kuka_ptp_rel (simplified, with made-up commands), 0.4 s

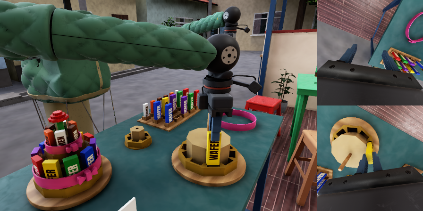R joints 97 34 -103 84 -84 81 15, 903 -163 138, 0 0 -100, 55 -83 0, 15. L joints 97 73 -87 103 -86 99 -143, 716 540 268, 0 0 -100, 12 -99 0, 74. Torso joints 628. Base. Camera 1057 -616 391, -56 76 -34, 81 58 -4

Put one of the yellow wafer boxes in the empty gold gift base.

R: PTP_REL {A1 -0.59, A2 -0.08, A3 -0.13, A4 -0.14, A5 -0.40, A6 -0.51, A7 0.00}
R: GRIP(9.6)
